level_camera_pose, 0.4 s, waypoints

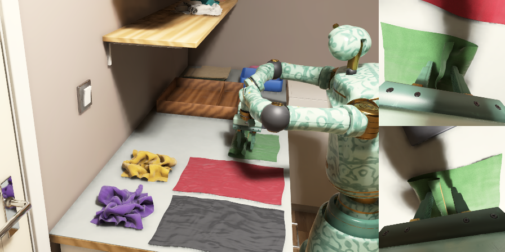R 282 710 1629, -1 100 0, 97 1 -23, 41. L 247 711 1483, 0 100 0, -97 0 23, 41. Base. Camera 740, 1 39 92, 100 -3 0
R570677657499600500597501477041 L562678621500600500403500523041 B500500500

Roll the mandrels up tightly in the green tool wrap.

R573678657499600500597501476041 L565678620500600499403500523041
